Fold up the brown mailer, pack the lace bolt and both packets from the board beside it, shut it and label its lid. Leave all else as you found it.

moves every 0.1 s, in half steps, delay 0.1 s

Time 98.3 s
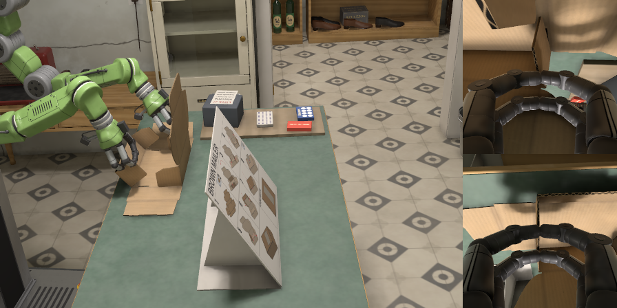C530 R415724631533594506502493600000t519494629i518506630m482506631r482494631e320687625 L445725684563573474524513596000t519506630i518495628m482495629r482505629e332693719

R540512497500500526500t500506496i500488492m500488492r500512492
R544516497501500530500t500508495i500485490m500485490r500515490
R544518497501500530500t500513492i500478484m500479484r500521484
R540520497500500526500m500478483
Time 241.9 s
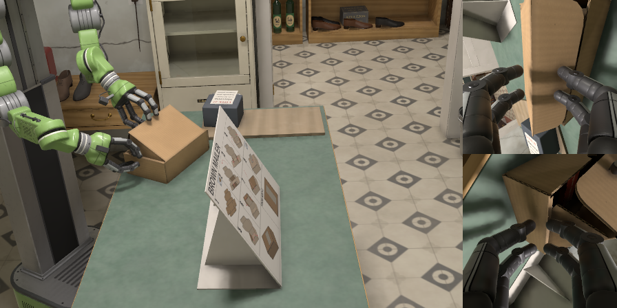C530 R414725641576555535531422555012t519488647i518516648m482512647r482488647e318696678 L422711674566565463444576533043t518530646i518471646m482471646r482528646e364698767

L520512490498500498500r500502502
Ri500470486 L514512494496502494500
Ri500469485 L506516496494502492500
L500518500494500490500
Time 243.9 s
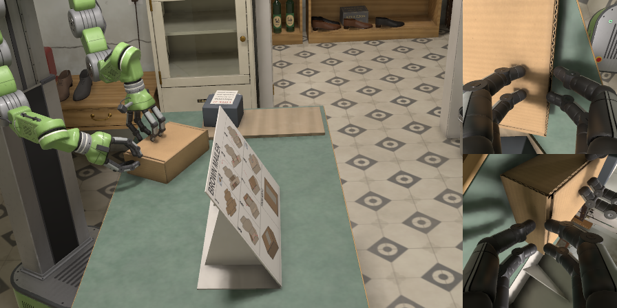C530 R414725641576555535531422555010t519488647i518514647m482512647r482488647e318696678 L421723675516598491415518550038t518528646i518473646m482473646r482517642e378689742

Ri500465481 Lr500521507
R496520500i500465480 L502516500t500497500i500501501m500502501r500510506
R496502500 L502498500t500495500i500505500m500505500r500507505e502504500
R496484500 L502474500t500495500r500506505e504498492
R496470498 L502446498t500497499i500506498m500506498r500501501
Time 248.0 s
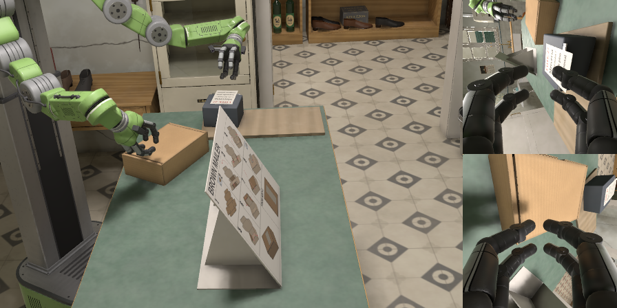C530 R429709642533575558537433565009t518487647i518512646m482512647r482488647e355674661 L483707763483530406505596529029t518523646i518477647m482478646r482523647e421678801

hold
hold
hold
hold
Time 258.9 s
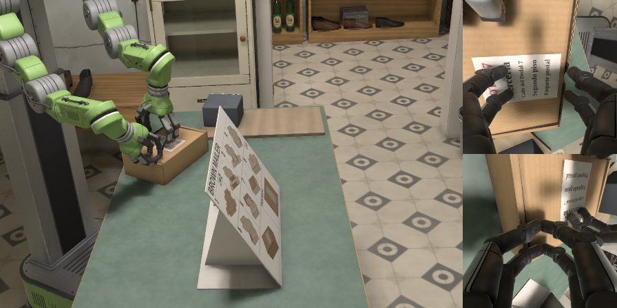C530 R428723641535577554541436565000t519497645i518506646m482508646r482498644e354678662 L428721669485598509417482553077t518542646i518449645m482452645r482543647e399666730

L492522512i500488500m500483500
Li500492501m500486500
Rt500516491i500474485m500471483r500522486 L498524508506500506500i500495501m500489500
Rt500509495i500483492m500480490r500513493 Li500498502m500492501
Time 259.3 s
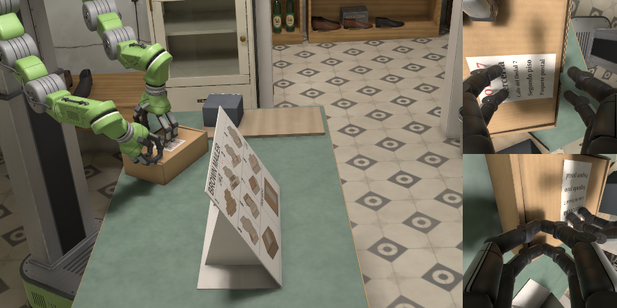C530 R428723641535577554541436565000t519496645i518506646m482508647r482498644e354678662 L426720669485599509417483553081t518542646i518445646m482448646r482543647e398667730

Rt500502498i500493497m500491496r500503498 Li500500502m500493501
Rt500499500i500498499m500496498r500498500 L500524508i500502502m500495501
L502524506i500504501m500496501
Rt500509495i500485492m500482490r500511493 L506522504i500506501m500497501
Rt500519489i500472482m500469481r500524485 L516520498i500507501m500497500
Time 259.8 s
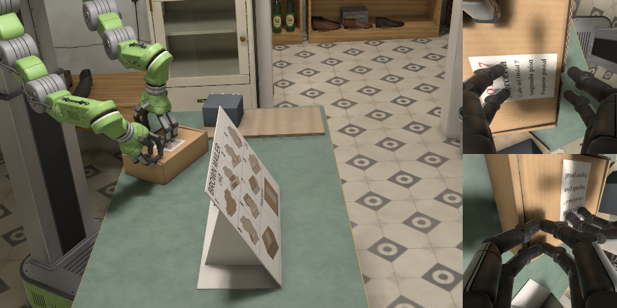C530 R429723641535577554541436565000t519495645i518507646m482509647r482497644e354679662 L427720669485599509417483553078t518543646i518449647m482451647r482543647e399666730

Rt500523486i500467477m500464475r500529480 L528520491i500506501m500496500
Ri500467478m500464476 L534518487i500503501m500493500
Rt499522487m500463476r500528481 L532516489
Rt499522487 L512516500i500493501m500487501
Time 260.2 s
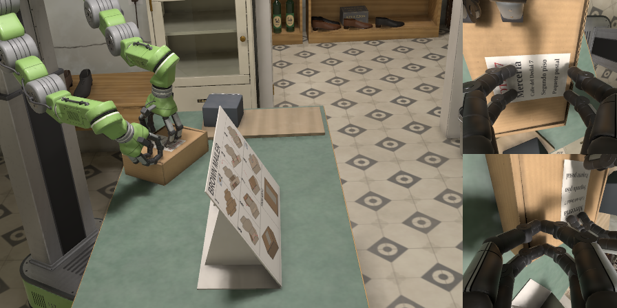C530 R428723641535577554541436565000t519496644i518506645m482508646r482500642e354679662 L433721665484598510417481553063t518543646i518464647m482462646r482543647e404659724

Ri500466478r500528482 L486516514i500490501m500486501
Rt500522487 L465518529i500489500m500485501e475546528
Rm500462475r500528481 L449520539i500491500m500488501e467556537
Rt500517491i500473484m500469482r500521487 L441520543
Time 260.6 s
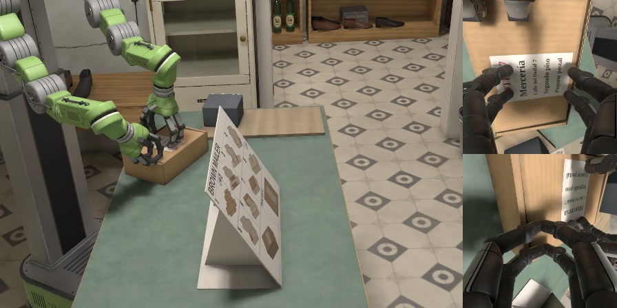C530 R428723641535577554541436565000t518497645i518506646m482509647r482500643e353679663 L430720667485598509417482553072t518543646i518455647m482446646r482543647e399666729

Rt500510495i500482491m500479489r500512494 L441520543i500502500m500507502
Rt500503498i500493496m500489495r500502499 L447520539i500504499m500516502
Rt500511494i500481490m500477488r500513493 L455518535m500521502
Rt500520488i500469480m500465478r500526483e502502500 L462518527i500502500m500524502e484500518
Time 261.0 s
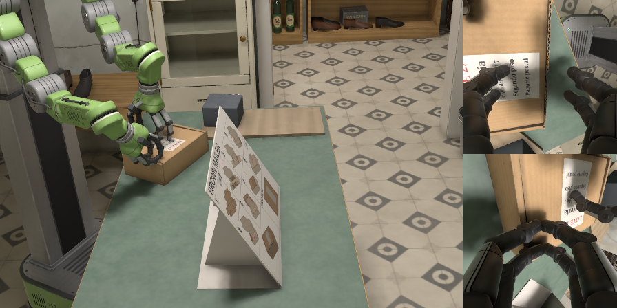C530 R429723641535577554541436565000t519496645i518507646m482509647r482499643e353678663 L419721674486599509417484553071t518543646i518456647m482439645r482543647e392672737

Rt500523486i500466477m500462475r500529480e502504500 L472516521m500523502e490494512
Ri500466477 L484516514m500520501
L492514510i500501500m500515501
Rm500462475r500528481 Lm500502500
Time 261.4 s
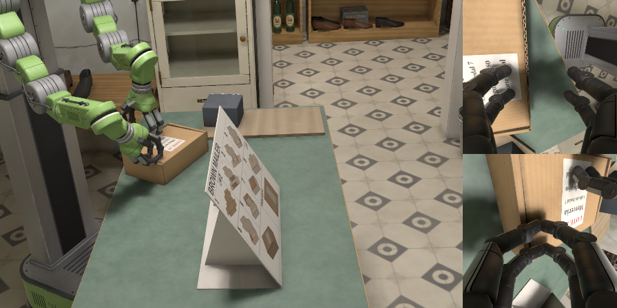C530 R429723641535577554541436565000t519497645i518506646m482508647r482500643e353679663 L415721677485598509417482553071t518543646i518455646m482463647r482543647e390672739

Ri500465477 Li500503501m500494500
R500502506t500523487m500461475r500529481 L496510506i500504501m500492500
R500488506m500461474 L496496506m500494500
R502474506t500520488i500469480m500465477r500525483e502498498 L496482506i500505501m500496500e502474496
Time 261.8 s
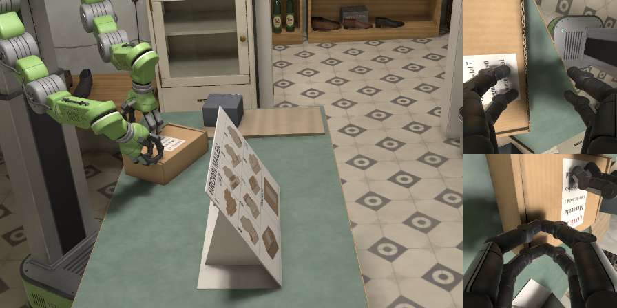C530 R428723641535577554541436565000t519497645i518506646m482508647r482499643e353679663 L415721677484598510417481553072t518543646i518455646m482460647r482543647e391671739

R500476506t500513492i500477487m500474485r500517490 L498480506i500502501
Rt500506496i500487494m500484492r500508496 Li500499500
Rt500499499i500497498m500494497r500498500 L496498504
Rt500499499i500497499m500495497
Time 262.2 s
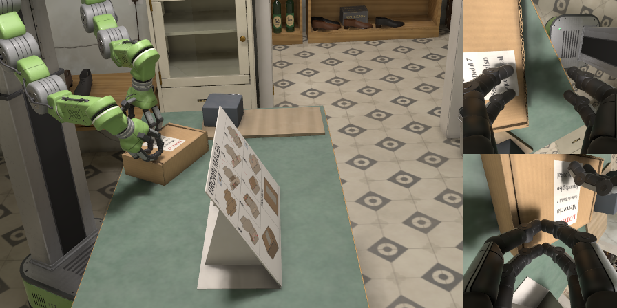C530 R429719641534577554541436565000t519496645i518507646m482508647r482498644e353679663 L415718678483598511417479552069t518543646i518458647m482457647r482543647e391668739

Ri500498499
hold
R502498504m500496498r500502499 L502500504
R502498506 L502500506
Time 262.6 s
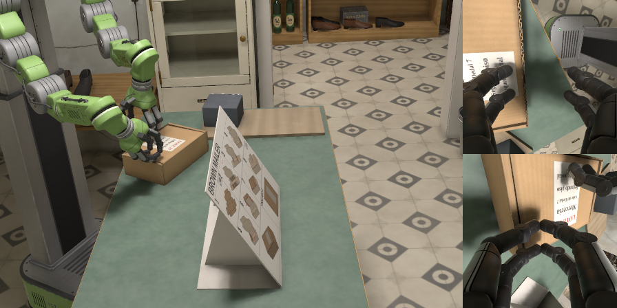C530 R429719641534576555541436565000t519494645i518507646m482507646r482494645e354679663 L415718677483598511417479552070t518543646i518457647m482457647r482543647e391668739

Rt500495501i500502501m500502501r500494502
R498498504t500498501i500500501m500501501r500497502
Rt500499501r500498501
Ri500499500m500499500r500501500
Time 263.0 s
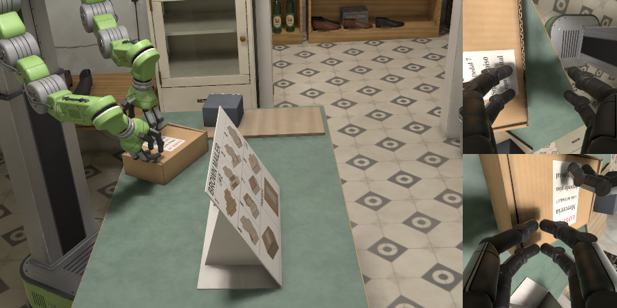C530 R429719642534577554541436565000t519491646i518508647m482508647r482491646e354679663 L415719678483598511417479552070t518543646i518457647m482457647r482543647e391668739

R498486502t500492501i500510500m500509500r500491500 L498486502
R498462502t500486500i500515499m500515499r500486500e502498498 L500462502e502464498
R482450498496500502500t500483500i500519500m500519500r500482500 L508448520496500492500
R452456491492500504500t500483500i500518500m500518500r500482500 L525448548488500480500
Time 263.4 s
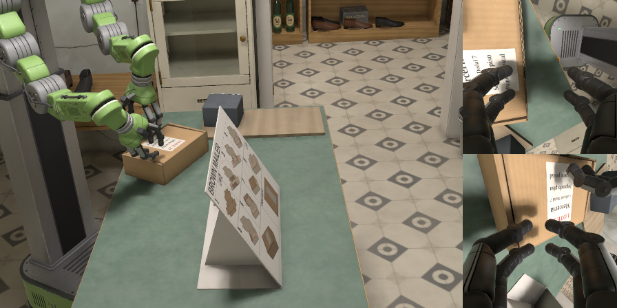C530 R428713641534577553541437565026t519478646i518520647m482521647r482479646e353678663 L416712679485598510417482553070t518543646i518457647m482457647r482543647e390663741

R430462487490500506500t500484500i500518500m500518500r500482500 L535452567481500472500
R424464485488500508500t500484500i500518500m500517500r500483500 L539450573481500470500
R424466481488498508500i500512500 L541452573481500468500
R426468479490498508500 L543454571483500468500
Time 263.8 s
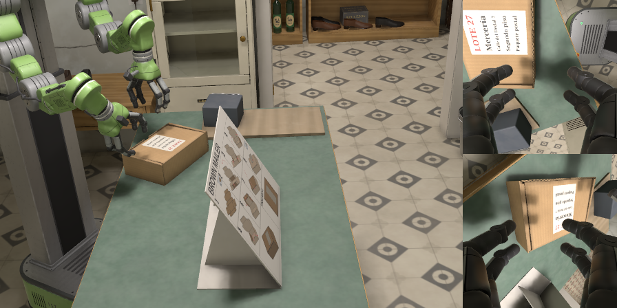C530 R412705637531583546544445571067t519458647i518541647m482541647r482459647e346674665 L425701693507600495416509553070t518543646i518457647m482457647r482543647e384670757

R426468481490500510500r500498500 L543454571483500468500
R426468481488498510500 L543454569483500468500
R442474485492498508500 L531466555488498476500
R470486495 L515484530494500488500
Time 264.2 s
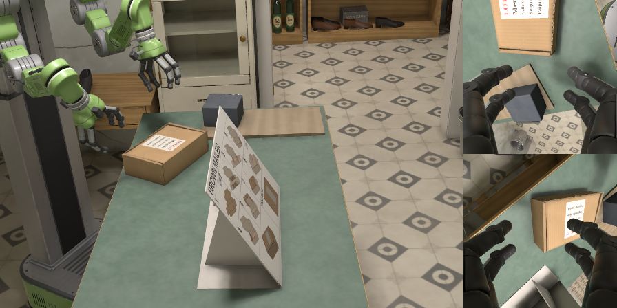C530 R397699632526588540547452574070t519457647i518543647m482543647r482457646e338662669 L434692706527594482420533550070t518543646i518457647m482457647r482543647e380677768

hold
hold
hold
hold
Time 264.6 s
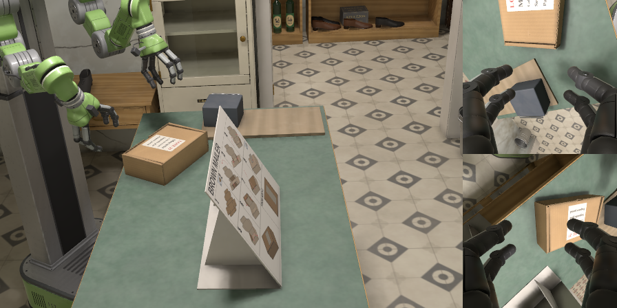C530 R397699632525588540547453574070t519457647i518543647m482543647r482457646e338660669 L435692706529594482421534550070t518543646i518457647m482457647r482543647e379678768

hold
R496496504 L496498506
hold
hold
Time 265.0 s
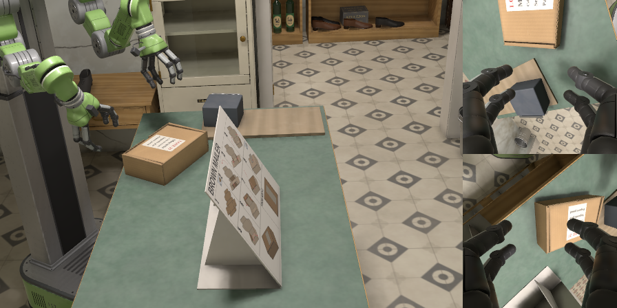C530 R396699632525588540547453574070t519457647i518543647m482543647r482457646e338660670 L434691707529594482421534550070t518543646i518457647m482457647r482543647e379678769

hold
hold
hold
R498498504
hold
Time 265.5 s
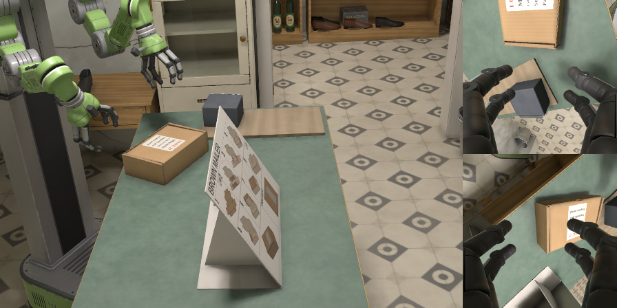C530 R396699632525588540547453574070t519457647i518543647m482543647r482457646e338660670 L435692707529594482421534550070t518543646i518457647m482457647r482543647e379678769

hold
hold
hold
hold
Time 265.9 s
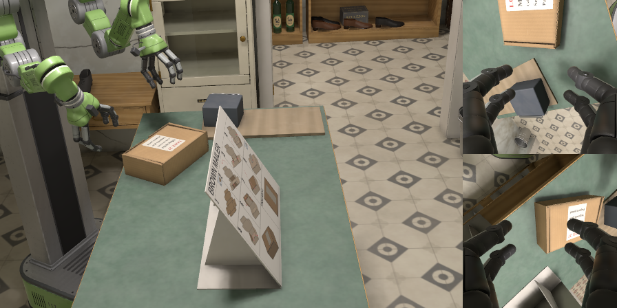C530 R396699632525588540547453574070t519457647i518543647m482543647r482457646e338660670 L435691707529594482421534550070t518543646i518457647m482457647r482543647e379678768

L498498502
hold
hold
hold
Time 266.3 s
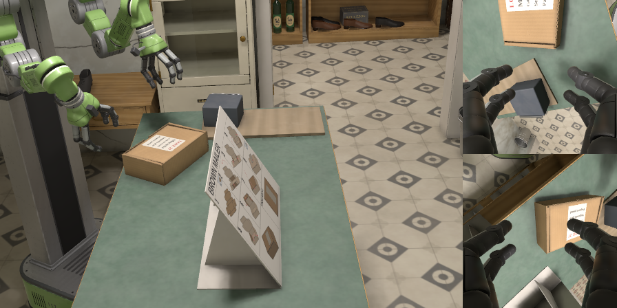C530 R396699632525588540547453574070t519457647i518543647m482543647r482457646e338660670 L435691707529594482421534550070t518543646i518457647m482457647r482543647e379678768

done
